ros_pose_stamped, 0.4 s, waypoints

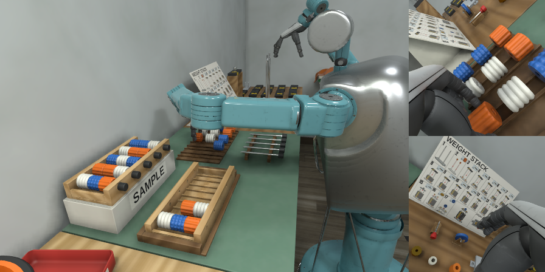R 440 -282 317, 0 0 -100, 100 0 0, 96, tips 15 -12 123, 21 106 124, 4 106 125. L 650 152 40, 0 -1 -100, -30 95 -1, 29, tips 15 -17 124, 15 -77 125, 6 -43 74. Base. Camera -10 939 447, 58 -73 -37, -80 -60 -7
right_pose: {position: {x: 0.4402, y: -0.2816, z: 0.3166}, orientation: {x: 0.707, y: 0.707, z: 0.000, w: 0.000}}
right_gripper: {position: 0.0960}
right_thumb: {thumb_x: 0.0150, thumb_y: -0.0120, thumb_z: 0.1231}
right_index: {index_x: 0.0212, index_y: 0.1056, index_z: 0.1243}
right_middle: {middle_x: 0.0040, middle_y: 0.1063, middle_z: 0.1253}
left_pose: {position: {x: 0.6504, y: 0.1516, z: 0.0395}, orientation: {x: 0.153, y: -0.988, z: 0.003, w: 0.000}}
left_gripper: {position: 0.0286}
left_thumb: {thumb_x: 0.0153, thumb_y: -0.0168, thumb_z: 0.1241}
left_index: {index_x: 0.0154, index_y: -0.0772, index_z: 0.1254}
left_middle: {middle_x: 0.0062, middle_y: -0.0435, middle_z: 0.0738}
base: {forward: 0.0000, left: 0.0000, turn_left: 0.000}

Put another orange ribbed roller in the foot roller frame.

right_pose: {position: {x: 0.4402, y: -0.2815, z: 0.3166}, orientation: {x: 0.707, y: 0.707, z: 0.000, w: 0.000}}
left_pose: {position: {x: 0.6503, y: 0.1517, z: 0.0399}, orientation: {x: 0.153, y: -0.988, z: 0.002, w: 0.000}}
left_gripper: {position: 0.0205}
left_thumb: {thumb_x: 0.0153, thumb_y: -0.0218, thumb_z: 0.1241}
left_index: {index_x: 0.0154, index_y: -0.0707, index_z: 0.1255}
left_middle: {middle_x: 0.0062, middle_y: -0.0431, middle_z: 0.0734}
